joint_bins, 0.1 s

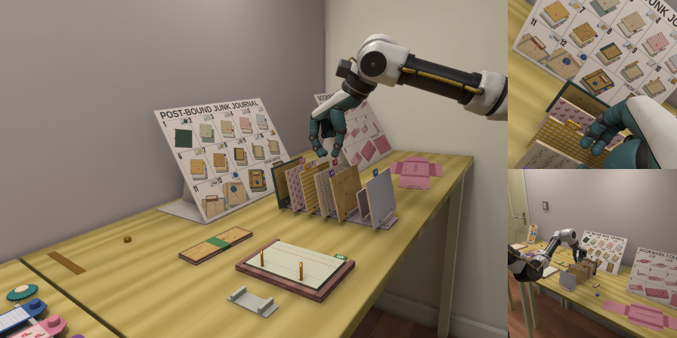R joints 20 21 90 9 -77 24, 534 -394 929, -2 5 -100, 91 -40 -4, 15, tips 15 32 124, 24 62 125, 6 62 125, -10 40 66, -21 39 59. Torso joints 425. Base. Camera 437 377 1092, 33 -91 -25, -94 -32 -5

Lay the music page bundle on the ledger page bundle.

128 129 127 129 130 126 40 128 128 128 128 128 128 128 128 128 128 128 128 128 128 128 128 128 128 128
